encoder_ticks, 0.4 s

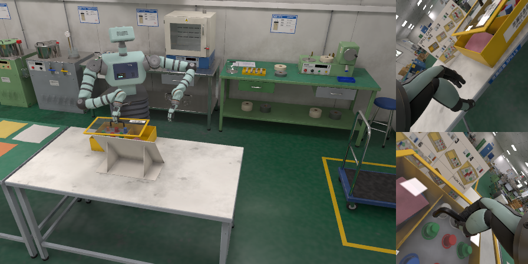R joints 39 31 -54 120 87 -165 174, 394 -131 183, 0 0 -100, 80 -60 0, 0, tips 13 37 102, 18 42 104, 7 42 103. L joints 33 80 -62 117 65 -34 27, 387 278 141, 0 0 -100, -78 62 0, 40, tips 12 -13 104, 18 -66 105, 3 -66 105. Torso joints 370. Base. Camera 2422 -199 1232, -82 28 -50, 32 95 1
2488,2397,1433,3409,3043,172,4022,0,13,37,102,18,42,104,7,42,103,2423,2956,1346,3384,2786,1657,2359,40,12,-13,104,18,-66,105,3,-66,105,370,0,0,2048

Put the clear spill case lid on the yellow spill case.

2516,2333,1412,3331,2976,225,3980,0,18,65,85,16,20,90,4,34,99,2423,2957,1347,3385,2785,1657,2360,40,13,-13,104,18,-66,105,3,-66,105,370,0,0,2048
